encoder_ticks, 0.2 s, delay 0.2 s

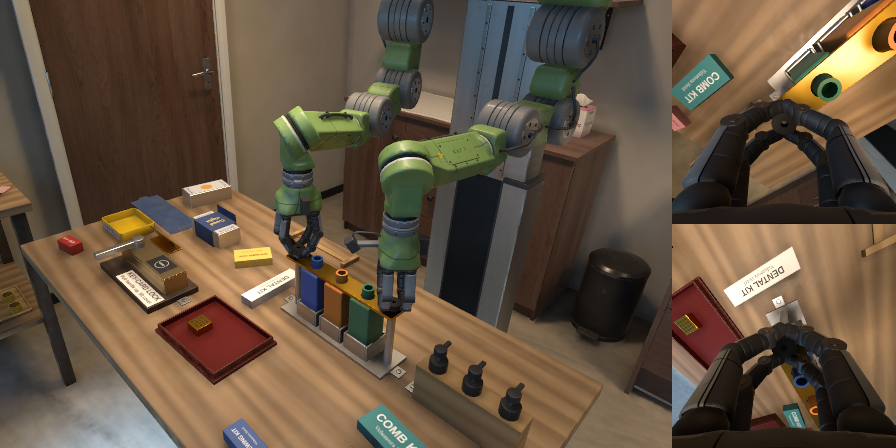R joints -15 5 61 37 47 -130 -94, 554 -69 970, 0 0 -100, -92 39 0, 0, tips 20 -3 145, 18 5 146, -18 6 146, -18 -5 146. L joints -1 -2 84 14 39 -117 87, 554 187 970, 0 0 -100, -68 -73 0, 0, tips 20 3 145, 18 -4 145, -18 -7 145, -18 7 145. Torso joints 803. Base. Camera 1131 599 1496, -63 -62 -47, -71 71 3
1873,2106,2744,2472,2582,566,974,0,20,-3,145,18,5,146,-18,6,146,-18,-5,146,2032,2021,3003,2202,2490,718,3043,0,20,3,145,18,-4,145,-18,-7,145,-18,7,145,803,0,0,2048

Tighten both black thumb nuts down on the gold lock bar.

1874,2092,2831,2361,2548,625,1539,0,19,7,140,18,-14,136,-18,-13,137,-18,13,137,2035,2020,2952,2287,2522,671,2480,0,19,-5,141,18,11,137,-18,7,139,-18,-9,138,803,0,0,2048
